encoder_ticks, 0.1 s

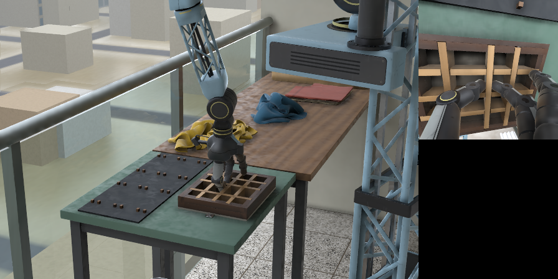R joints -11 79 -16 114 -20 -17 102, 536 -93 39, 8 -16 -98, 26 -95 18, 9, tips 0 -17 175, 30 94 176, 0 16 178, -30 94 176. Torso joints 864. Camera -656 1460 856, 59 -74 -32, -78 -63 0
1927,2944,1868,3343,1819,1858,3207,9,0,-17,175,30,94,176,0,16,178,-30,94,176,864

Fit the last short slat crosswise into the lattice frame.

1927,2939,1868,3347,1819,1859,3205,11,0,-19,174,30,98,174,0,17,177,-30,98,174,864
